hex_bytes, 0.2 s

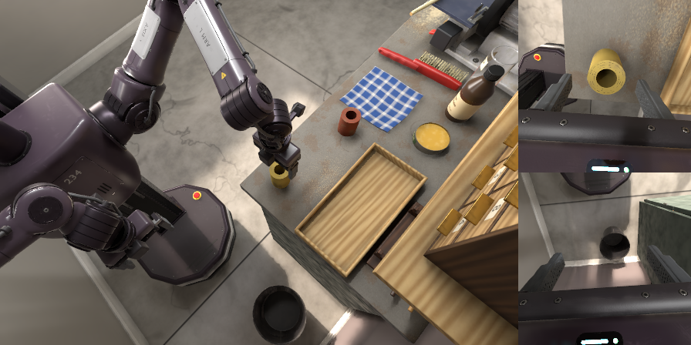R -332 642 102, 0 100 0, 70 0 71, 110. L -24 673 312, 1 100 1, 72 0 -69, 85. Camera 778, -10 91 39, 99 11 0

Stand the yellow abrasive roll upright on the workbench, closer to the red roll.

8008008008008008000007DB7FF7FE7F67F081B3B2
